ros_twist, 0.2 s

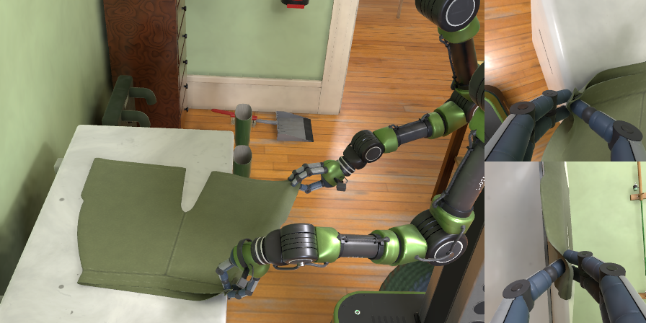R 443 -112 874, 95 29 -10, 10 2 99, 0, tips 0 -5 146, 12 6 147, -12 8 148. L 616 292 881, 31 -4 -95, 89 -34 30, 0, tips 0 14 143, 12 -1 146, -12 0 145. Base. Camera 635 1159 1929, -2 -79 -61, -100 0 4

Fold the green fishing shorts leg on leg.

right_twist: {linear: {x: -0.053, y: 0.005, z: 0.002}, angular: {x: -0.04, y: 0.14, z: -0.05}}
right_gripper: {position: 0.000}
right_thumb: {thumb_x: 0.000, thumb_y: 0.000, thumb_z: 0.000}
right_index: {index_x: 0.000, index_y: 0.000, index_z: 0.000}
right_middle: {middle_x: 0.000, middle_y: 0.000, middle_z: 0.000}
left_twist: {linear: {x: -0.063, y: 0.011, z: -0.002}, angular: {x: -0.03, y: -0.08, z: 0.00}}
left_gripper: {position: 0.000}
left_thumb: {thumb_x: 0.000, thumb_y: 0.000, thumb_z: 0.000}
left_index: {index_x: 0.000, index_y: 0.000, index_z: 0.000}
left_middle: {middle_x: 0.000, middle_y: 0.000, middle_z: 0.000}
cmd_vel: {linear: {x: 0.000, y: 0.000}, angular: {z: 0.00}}
